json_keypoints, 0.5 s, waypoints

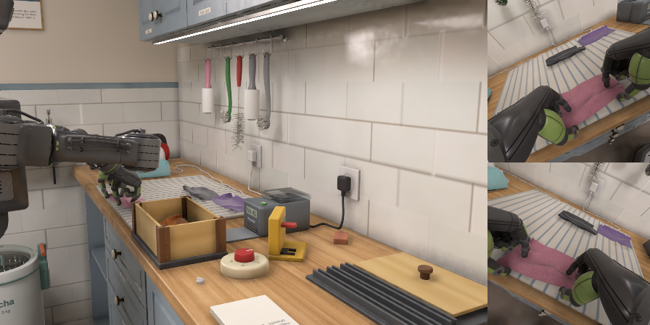R 437 191 32, 0 29 -96, 99 -10 -3, 15, tips 15 26 124, 15 68 125, 6 44 75, -10 40 66, -22 40 59. L 441 309 30, -7 -28 -96, -99 16 3, 18, tips 15 -23 124, 15 -70 125, 6 -44 74, -10 -40 66, -21 -39 60. Base. Camera -85 -1236 406, 56 81 -17, 82 -57 -1
{"right": {"points": [436.7, 155.8, 146.9, 419.8, 192.5, 32.6, 454.8, 189.0, 31.7], "thumb": [15.0, 25.8, 124.4], "index": [14.9, 67.9, 125.3], "middle": [6.3, 43.8, 74.6], "ring": [-9.9, 39.8, 65.7], "little": [-21.6, 39.5, 59.4]}, "left": {"points": [449.1, 342.3, 145.1, 421.8, 311.9, 30.7, 459.4, 305.8, 29.7], "thumb": [14.8, -23.5, 124.1], "index": [15.4, -69.7, 125.4], "middle": [6.3, -43.6, 74.1], "ring": [-9.9, -40.3, 65.9], "little": [-21.5, -39.4, 59.9]}, "base": [0.0, 0.0, 0.000]}

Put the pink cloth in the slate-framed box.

{"right": {"points": [436.0, 155.9, 143.1, 419.1, 192.8, 28.8, 454.6, 188.8, 27.8], "thumb": [14.7, 25.1, 124.6], "index": [14.7, 68.0, 125.2], "middle": [6.2, 43.8, 74.9], "ring": [-9.9, 40.7, 65.5], "little": [-21.5, 39.5, 59.5]}, "left": {"points": [449.0, 342.5, 141.8, 421.8, 311.1, 27.7, 458.8, 305.5, 26.6], "thumb": [15.0, -24.0, 124.1], "index": [15.1, -69.5, 125.4], "middle": [6.2, -43.6, 74.1], "ring": [-9.9, -40.2, 66.0], "little": [-21.3, -39.4, 59.9]}, "base": [0.1, 0.1, 0.000]}
